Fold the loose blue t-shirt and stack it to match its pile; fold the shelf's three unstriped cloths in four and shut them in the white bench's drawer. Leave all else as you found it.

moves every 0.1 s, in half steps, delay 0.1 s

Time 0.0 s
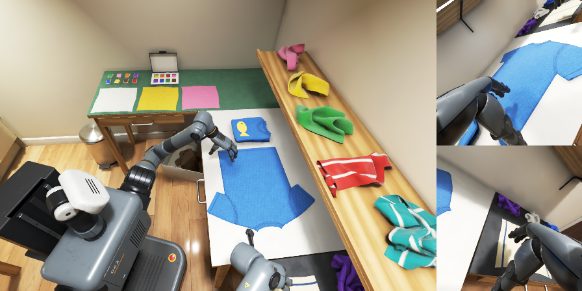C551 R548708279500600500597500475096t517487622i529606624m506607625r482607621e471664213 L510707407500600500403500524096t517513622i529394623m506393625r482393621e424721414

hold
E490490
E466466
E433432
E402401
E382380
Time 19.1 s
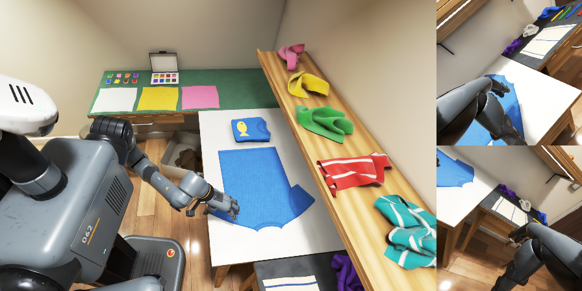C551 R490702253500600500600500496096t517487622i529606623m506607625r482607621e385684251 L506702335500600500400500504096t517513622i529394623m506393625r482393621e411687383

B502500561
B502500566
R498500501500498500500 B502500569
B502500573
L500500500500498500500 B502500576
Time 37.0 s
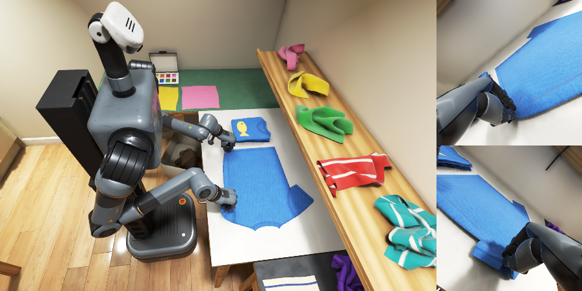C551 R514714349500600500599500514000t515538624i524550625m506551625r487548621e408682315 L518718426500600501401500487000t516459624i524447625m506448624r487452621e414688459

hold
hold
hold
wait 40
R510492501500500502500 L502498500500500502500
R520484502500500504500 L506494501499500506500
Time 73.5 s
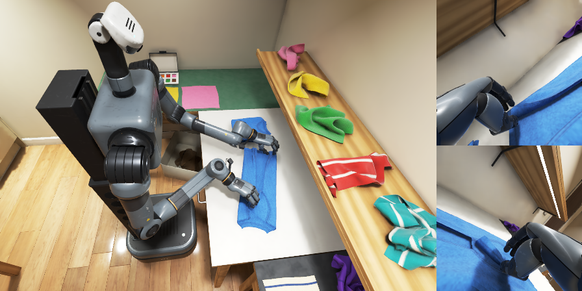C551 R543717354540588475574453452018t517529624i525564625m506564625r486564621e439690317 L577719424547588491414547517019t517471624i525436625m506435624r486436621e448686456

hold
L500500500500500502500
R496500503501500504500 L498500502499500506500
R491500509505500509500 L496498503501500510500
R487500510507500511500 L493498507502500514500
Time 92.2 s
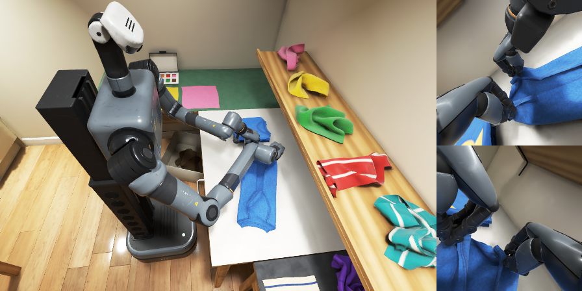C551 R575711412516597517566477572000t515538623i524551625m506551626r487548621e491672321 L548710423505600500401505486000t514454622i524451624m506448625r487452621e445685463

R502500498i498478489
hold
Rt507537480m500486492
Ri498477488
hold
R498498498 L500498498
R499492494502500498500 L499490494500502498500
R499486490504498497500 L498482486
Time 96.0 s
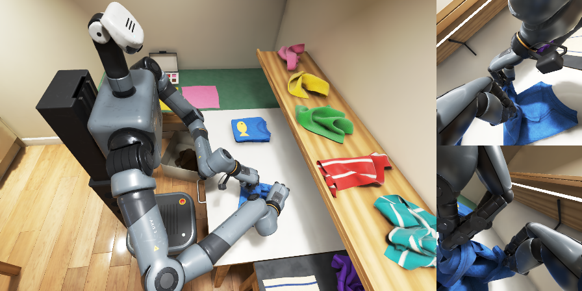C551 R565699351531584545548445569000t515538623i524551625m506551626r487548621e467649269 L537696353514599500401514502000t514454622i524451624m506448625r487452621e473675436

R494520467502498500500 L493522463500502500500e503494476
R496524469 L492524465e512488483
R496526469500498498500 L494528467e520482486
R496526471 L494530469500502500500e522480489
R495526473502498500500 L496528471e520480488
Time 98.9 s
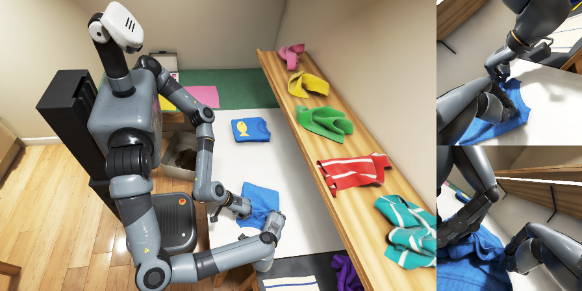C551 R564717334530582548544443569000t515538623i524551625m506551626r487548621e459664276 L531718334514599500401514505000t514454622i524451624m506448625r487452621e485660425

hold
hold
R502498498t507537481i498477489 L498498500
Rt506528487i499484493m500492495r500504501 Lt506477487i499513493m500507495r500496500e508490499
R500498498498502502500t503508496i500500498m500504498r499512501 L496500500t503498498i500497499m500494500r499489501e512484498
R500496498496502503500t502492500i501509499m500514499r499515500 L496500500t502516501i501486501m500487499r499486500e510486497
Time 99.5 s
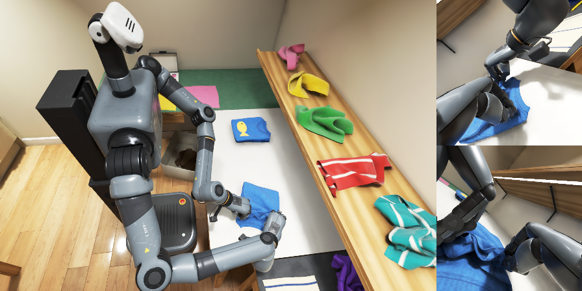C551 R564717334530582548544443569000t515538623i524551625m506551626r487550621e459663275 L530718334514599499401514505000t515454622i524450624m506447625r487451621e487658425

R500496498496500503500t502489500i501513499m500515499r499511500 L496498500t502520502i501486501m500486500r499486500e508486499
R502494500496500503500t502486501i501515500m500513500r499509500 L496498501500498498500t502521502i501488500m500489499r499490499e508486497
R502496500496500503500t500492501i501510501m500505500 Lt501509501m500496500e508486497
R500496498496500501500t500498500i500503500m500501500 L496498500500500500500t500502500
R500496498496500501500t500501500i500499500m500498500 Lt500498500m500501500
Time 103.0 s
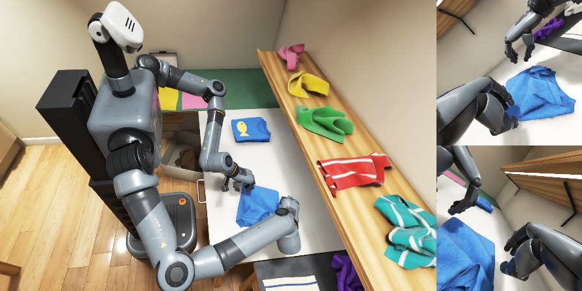C551 R572704339514593534537464585022t517527624i525566624m506566624r486566621e477651275 L532703363500600500401500486022t517473623i525434624m506434624r486434621e497641452

R514496530496494500500 L517496573500496500500
R514496532498494502500 L517496571500494500500
R514498532498494502500 L519498571
R512500532496496501500 L520498567502496500500e485484553
R510498530496496500500 L516498563502496500500e486482547
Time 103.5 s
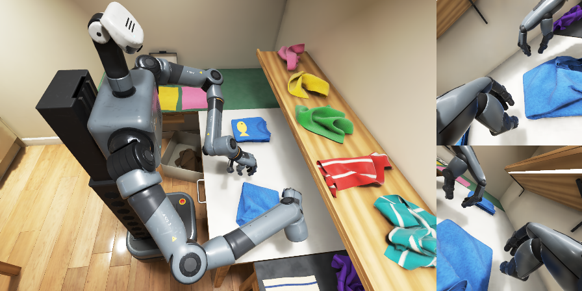C551 R576703348511594532532466588022t517527624i525566624m506566624r486566621e484651281 L537702383501600500402500482022t517473623i525434624m506434624r486434621e493638468

R509498527498496500500 L515498556500496500500
R507498527498496500500 L516500552
R507498525498496500500 L514500546500498500500
R505500521498496502500 L511500538500496502500
R503500510 L507500521
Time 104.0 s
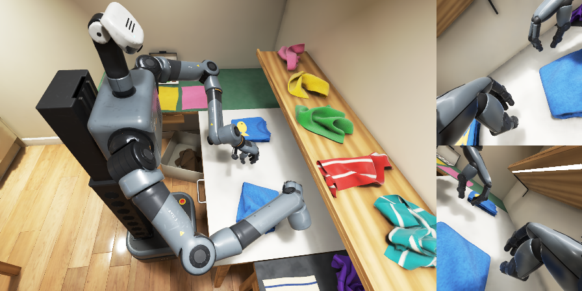C551 R578703355510595530529469591022t517527624i525566624m506566624r486566621e489652285 L541702397500600500402500479022t517473623i525434624m506434624r486434621e488636479

hold
hold
hold
R493502505498494498500t500498500i500503500m500502500r500503500 L498500482502494498500t499502500i500497500m500498500r500498500
R487502510498488498500 L499502464504488497500e524510453
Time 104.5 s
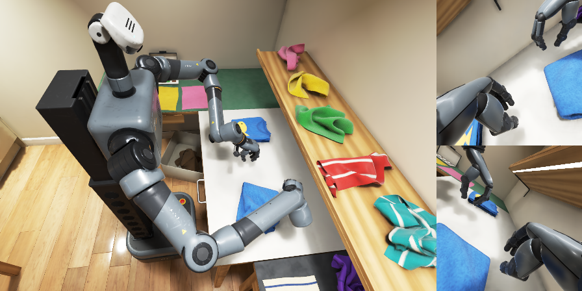C551 R578703356509595529528470591022t517527624i525566624m506566624r486566621e489652286 L542702399500600500403500477022t517473623i525434624m506434624r486434621e489636477

R484504512496484498500t500498500 L498504449507482495500r500498500e528516435
R484504512494484497500 L499508445509480495500t500501500e528518425
R482508514494480497500 L497510443509478495500
R482510516495478495500 L497510443507476495500
R482512516495478495500 L499512445507474493500
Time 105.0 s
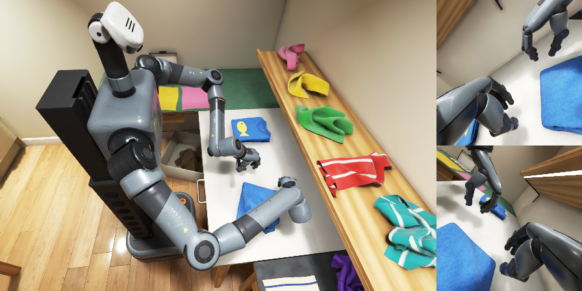C551 R573705360507596526512473596026t517525624i525569625m506568624r485569621e491652288 L542704384503600507409506460026t517475623i525431624m506432624r485431621e495642457

R482512514495476495500 L499516447509472493500
R487516510495476495500 L498520453509472493500
R489518509493476495500 L499520464509472493500
R491518509492474497500 L499520474509472493500e491512426
R495518507492476497500 L498520484507474495500
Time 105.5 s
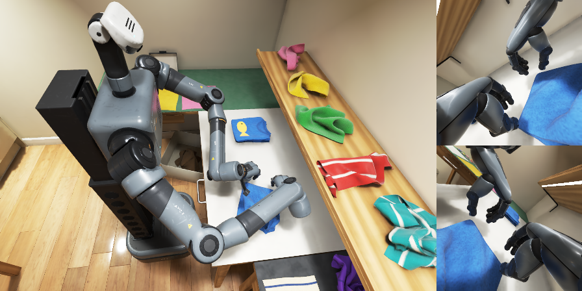C551 R569709363507597522488479597026t517525624i525569625m506568624r485569621e494653293 L542709372506598516423515438026t517475623i526431624m506432624r485431621e495648433

R498520504488486500500 L499520494498482500500
R500522504481494504500 L500522500487492504500
R501522504479498505500 L500524504481498504500
R501524504481500506500e518488518 L500524504479500503500
R501522504483500504500 L500522504481500506500
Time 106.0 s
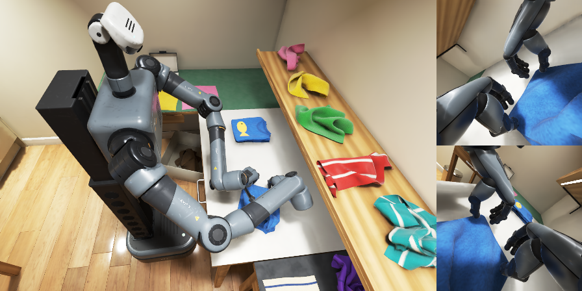C551 R569715363502600509479492597026t517525624i525569625m506568624r485569621e499651299 L541715371503600509431509428026t517475623i526431624m506432624r485431621e493652434

R500518502485500504500 L500518502485500504500
R498510502 L500510500
hold
hold
R500502498 L500502500
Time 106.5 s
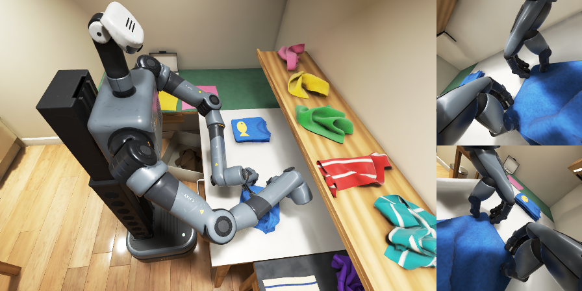C551 R569719363500600501479499598026t517525624i525569625m506568624r485569621e501651301 L541718371500600501431501428026t517475623i526431624m506432624r485431621e492653437

R500508498 L500508498
R498514498 L500516496
R499518496 L503520494
R499520496 L503520494
R498516498
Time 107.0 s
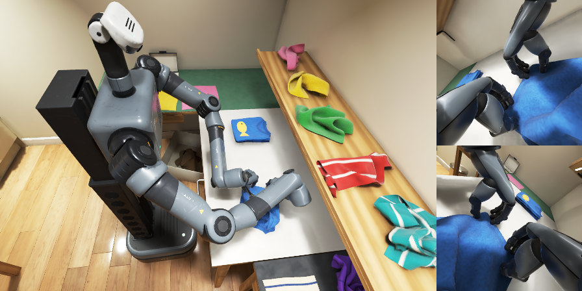C551 R569722363500600501479499598026t517526624i525569624m506568624r485569621e501652302 L542721370501600501431501428026t516474623i525432624m506432624r485431621e491654434

Rt500499500 L500508498i500500501
R500510498m500501501 L500508498500502502500t501502501
Rt501499500
Lt502503501m500499501
Rt501498500
R500508498
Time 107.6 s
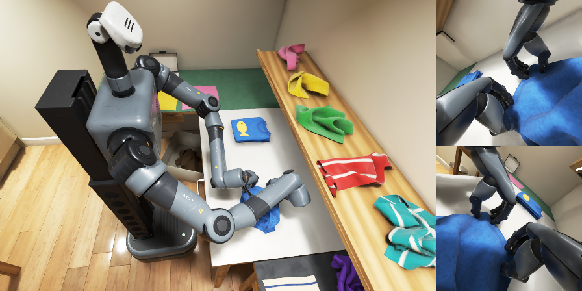C551 R569722363501600501479499598026t517525623i525568625m506568625r485569621e501652302 L542721370501600501430501428026t517474624i525432625m506431625r485431621e491654434

Ri500500501m500502501
L500508500
Rt501498501 Lt501503501
Rm500502500 L500508498t501503500
Lt501503500i500500499m500500499
Rt500501501i500495500m500497500r500496500 Lt500498500i500504500m500504500r500503500
Rt500504500i499493499m500495500r501494500 Lt500496500i499506500m500506500r500505500
Rt500505500i499493499 Li500504500m500505500
Rt500506500i499493500m500495500r501494500 Lt500495500i499506500m500506500r500505500
R500510498t500506500m500495500r501494500 Lt500495500i499506500m500506500r500505500
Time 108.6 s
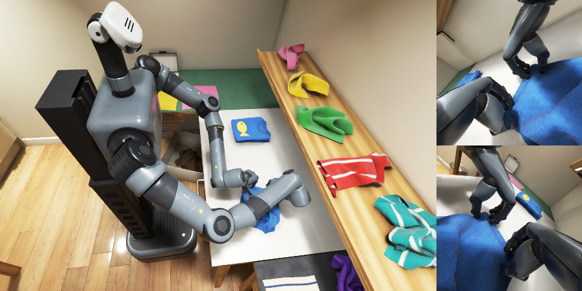C551 R569722362500600501479499598019t516527624i525563625m506564625r486563621e501652302 L542721370501600501430501428020t517472624i525435625m506436625r486436621e491654435

Rt500506500i499494500m500495500r501494500 Lt500495500m500506500r500505500
Rt501507499i499491499m500494500r501494499 L500508500t500495500i499508499m500507499r500505500
Rt501508499i499491499m500494500r501494499 Lt500494500i499508499m500507499r500505500
R500508498t501508499i499491499m500494500r501494500 Lt500494500i499508499m500507499r500505500
Ri499491498m500494499 Lt500493499i499507499m500507499r500505500
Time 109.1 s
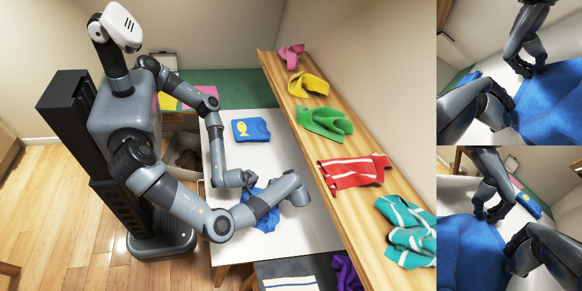C551 R569722363500600501479499598006t517533624i524556626m506558625r487554621e501652302 L542721370501600501430501428008t516467624i524443625m506443625r487443621e491654435

R500510496t500506499m500494499r500495500 Lt501492499i499507499m500507499r500505500
Rm500493499r500495500 Lt501492499i499507499m500507499r500505500
Rt500502499i500497499 Lm500506499r500505500
Rt501510497i499493498m500497498 Lt500494500m500501499
Rt503525491i499485494m500493496 Lt500493500
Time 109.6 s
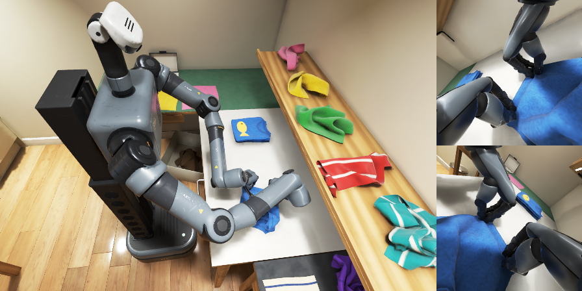C551 R569722363500600501479499598001t516535624i524552625m506553626r487548622e501652302 L542721370501600501430501428000t517461624i524450625m506449626r487451621e491654435

Rt505537482i498478489m500489493 L500510498i500501500m500503499r500501500
Rt506539479i498475487m500487493 Lt502483493i499509496m500508497
Ri498475488m500487493 L500508500t504469485i498518492m500513495
Lt507460476i498525487m500516492
Lt508463478
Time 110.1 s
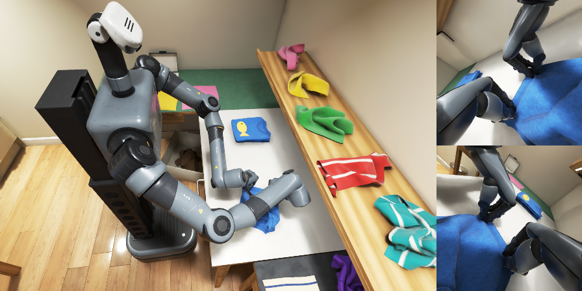C551 R569722363500600501479499598000t516537624i524551625m506554625r487548622e501652302 L542721370501600501430501428000t514455623i524450625m506451625r487452621e491654434

Rt506539479m500486493
L498508500t508466480
Ri498476487
R500510498
hold
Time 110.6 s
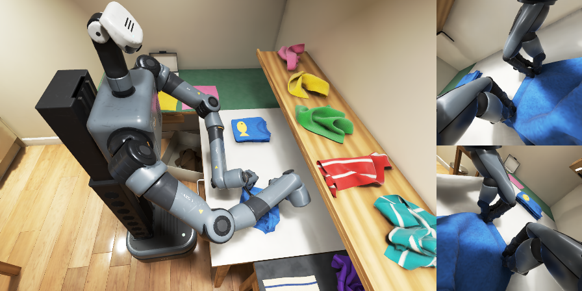C551 R569722363500600501479499598000t516537624i524551625m506554625r487548622e501652302 L542721370501600501430501428000t515454623i524451625m506451625r487452621e491654434

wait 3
L498510500
R500508496
hold
L498508500
R500510498
hold
hold
R499502494502500498500 L498500498504500500500
R497492492506502499500 L495492495508500499500
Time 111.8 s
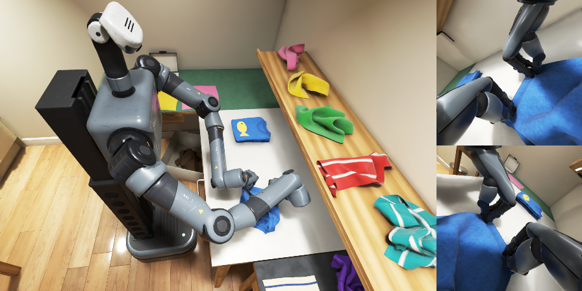C551 R568721363501600502479499598000t516537624i524551625m506554625r487547621e500652301 L542721370501600502430502429000t515454623i524451625m506451625r487452621e491654434

R494484487510502497500 L493484493510500497500
R494474487513502496500t509536481i498477488 L493476491513502496500
R491468489515502496500 L491470491515502496500
R491466491515502496500 L491468493515502496500
R491470489515502496500 L493468491515502496500e509474475
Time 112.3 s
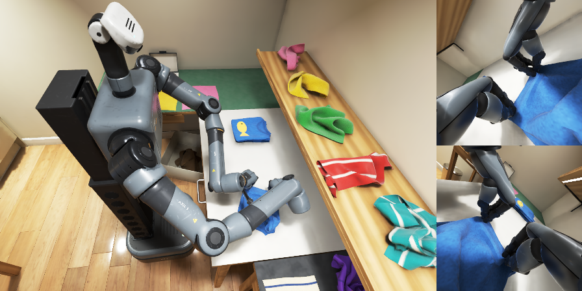C551 R567714360505599513481488597000t512541622i524549624m506554625r487547621e495652293 L540714368504599514429513430000t515454623i524451625m506451626r487452621e492652429

R491470489517502496500 L493470491515502496500e515460474
R491470489515502496500 L495472491515502496500e513460473
R491472489513502496500 L493472493515500496500t502504501i500499500m500498499r500496500e509464473
R493476491512502498500 L495476495512500498500i500498500e507470477
R495482493510502497500 L495480495508502497500m500499499e506476483
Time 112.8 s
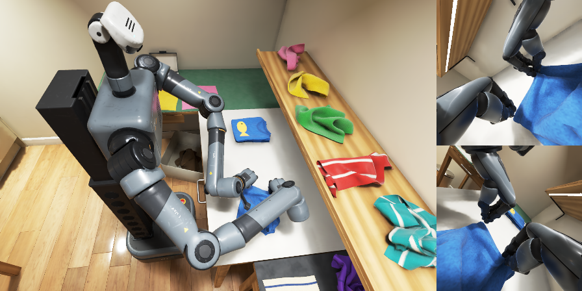C551 R565706357509596526482476595000t512541622i524549624m506554626r487547621e489652286 L538707366508596527429525434000t516456623i524448625m506449625r487450621e495642422

R498490498 L498490498504500499500t502494498i500505498m500502499r500499500
R500496500 L500498500502500500500t502488496i499509497m500504498
L500500500t502492497i499506498m500502499
Lt501498499i500503499m500500499
Lt501502500i500501500m500499500
R500504502498500502500 L500502502498498500500t500505500i500497500m500496500r500496500
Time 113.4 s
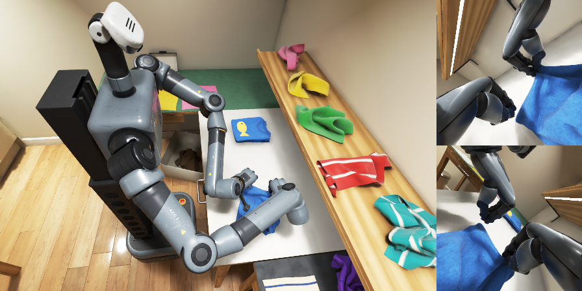C551 R564705357510595528482474595000t512541622i524549624m506554626r487547621e488652285 L538705366509595529429527435000t516456623i524448625m506449625r487449621e496640421

R501510504496498501500 L501506504494498501500t500515501i501487501m500490501r499491500e505494507
R505514509492498503500 L503508504492498503500t500524500i502478500m500479501r498481501e507488511
R507518511490498503500 L505510507490496503500t500523500i502479500m500484500r498479500e506490513
R505520509490498503500 L503510506488496502500t500515499i502485498m500486499e506496517
R505520509487498504500 L503512506487496504500t501506500i501494499m500492499
